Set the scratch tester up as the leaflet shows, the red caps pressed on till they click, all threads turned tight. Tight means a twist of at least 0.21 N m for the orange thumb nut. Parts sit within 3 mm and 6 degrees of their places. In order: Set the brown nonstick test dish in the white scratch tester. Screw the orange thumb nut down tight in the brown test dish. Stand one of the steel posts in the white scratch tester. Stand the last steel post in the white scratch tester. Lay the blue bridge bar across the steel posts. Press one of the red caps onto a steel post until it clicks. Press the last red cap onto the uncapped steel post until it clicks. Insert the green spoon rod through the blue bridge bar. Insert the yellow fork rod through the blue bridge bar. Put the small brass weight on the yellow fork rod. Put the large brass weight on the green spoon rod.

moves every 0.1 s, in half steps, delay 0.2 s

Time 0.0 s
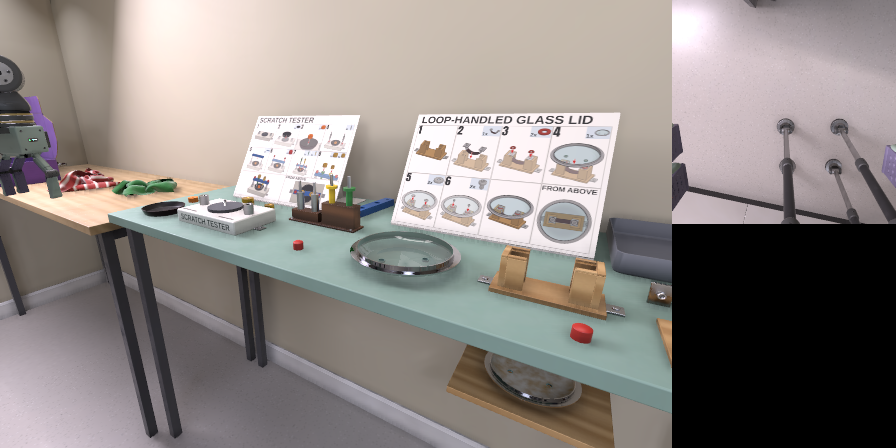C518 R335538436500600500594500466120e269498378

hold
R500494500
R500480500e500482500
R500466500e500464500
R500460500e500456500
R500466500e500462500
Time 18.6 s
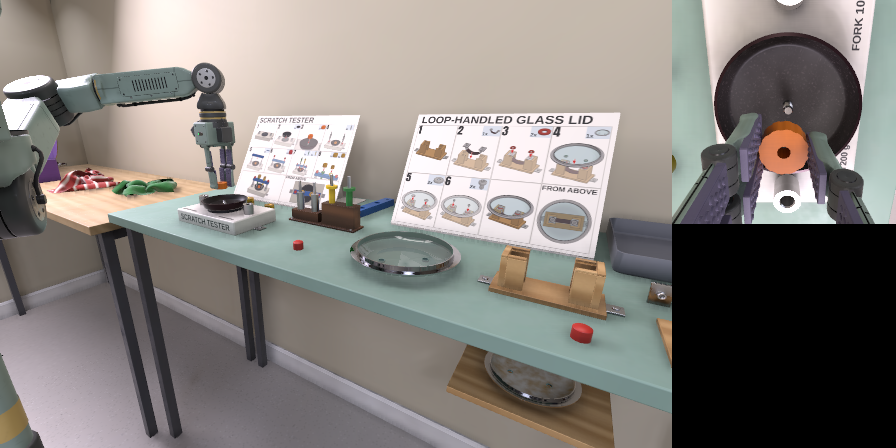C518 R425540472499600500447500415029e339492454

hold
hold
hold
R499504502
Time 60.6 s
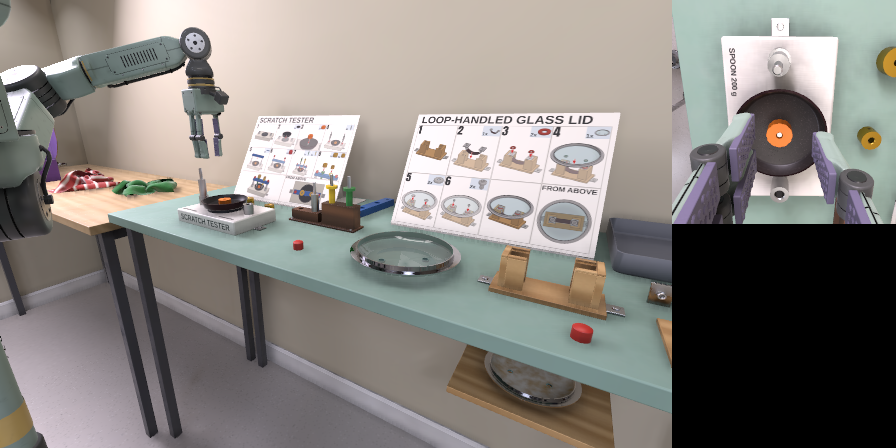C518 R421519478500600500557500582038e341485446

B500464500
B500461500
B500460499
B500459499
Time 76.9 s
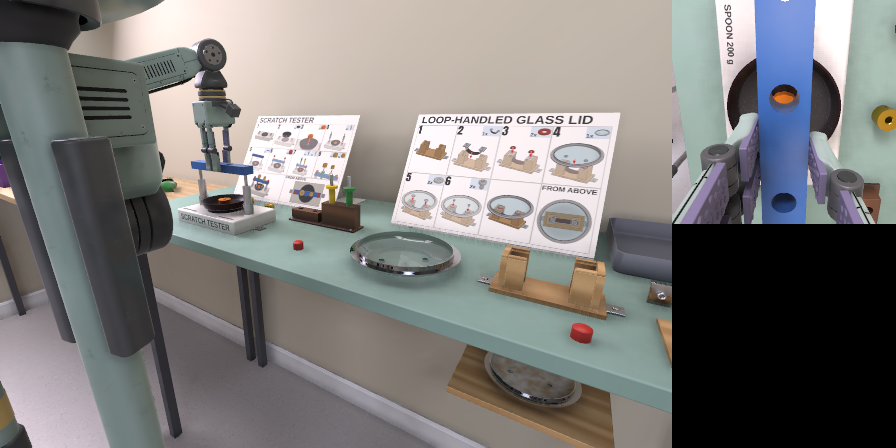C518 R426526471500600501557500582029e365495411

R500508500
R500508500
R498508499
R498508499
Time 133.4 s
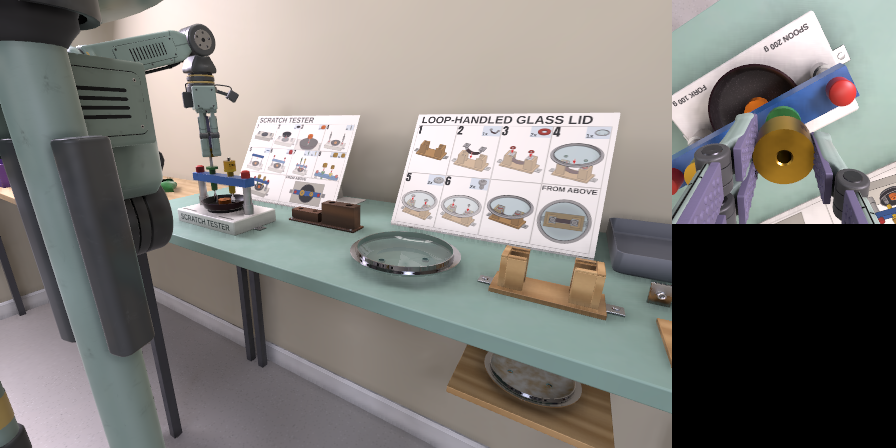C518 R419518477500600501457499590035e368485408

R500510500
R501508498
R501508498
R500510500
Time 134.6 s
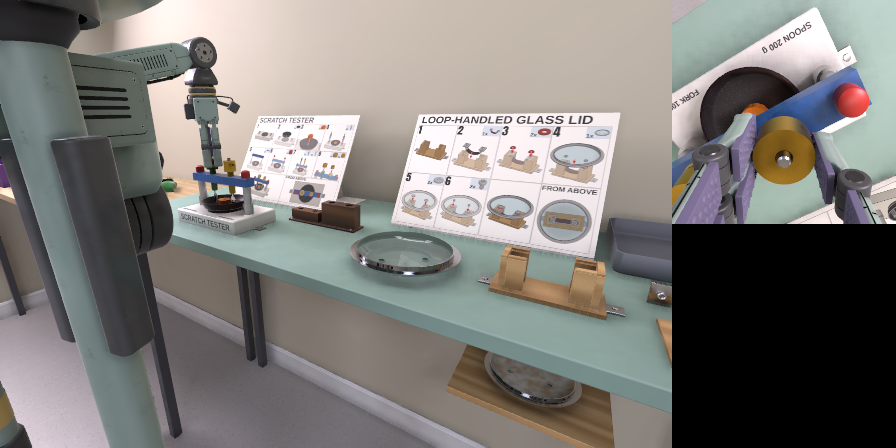C518 R419524477500600501457499590043e366488408

hold
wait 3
R500486500
R500472497
R500456487
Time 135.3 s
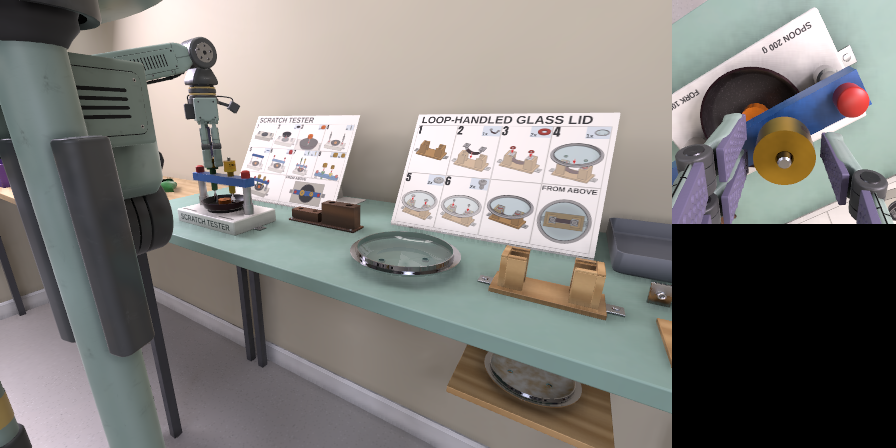C518 R419524477500600501457499590050e366488408

R499450473500500500540e499490492
R497458443e482502481
R496472419e467512471
R494482415e463512463
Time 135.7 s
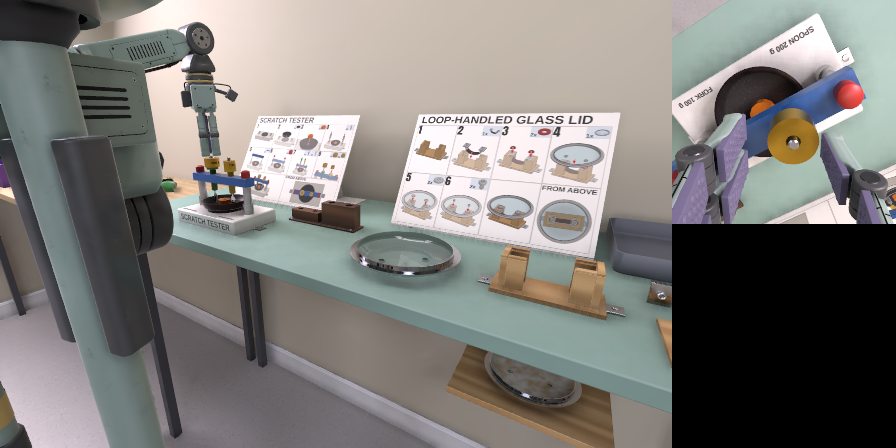C518 R419514473500600501457499590051e365486405

R495490427e470506463
R497498449e482508478
R498500468e489514494
R498500483e496512502
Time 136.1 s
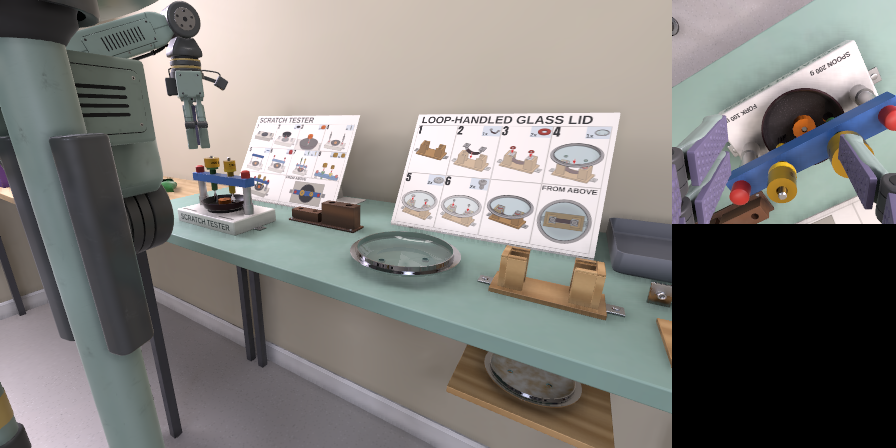C518 R418511456500600502457498590082e359488398

hold
R500500500
hold
hold
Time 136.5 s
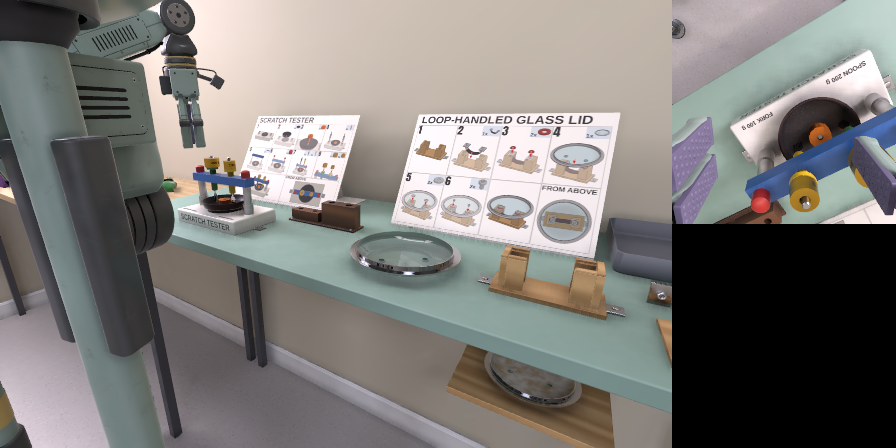C518 R418511453500600501457499590090e358489398

hold
hold
hold
hold
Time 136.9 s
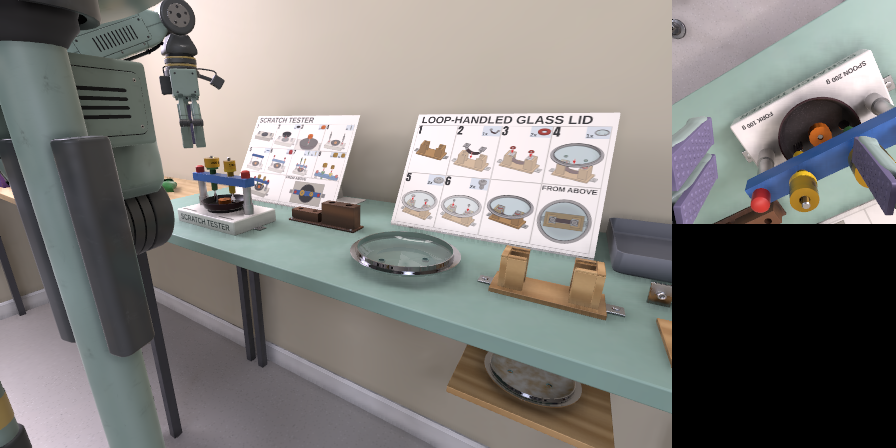C518 R418511453500600501457499590090e358489398

hold
hold
hold
hold
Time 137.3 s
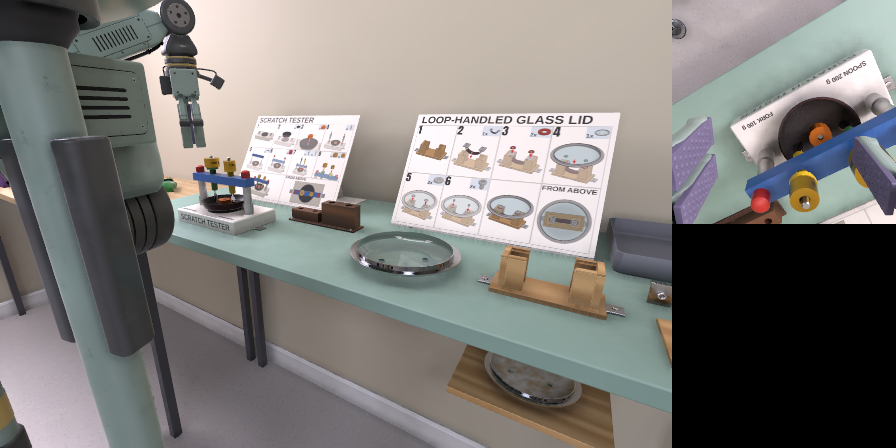C518 R418511453500600501457499590090e358489398

done
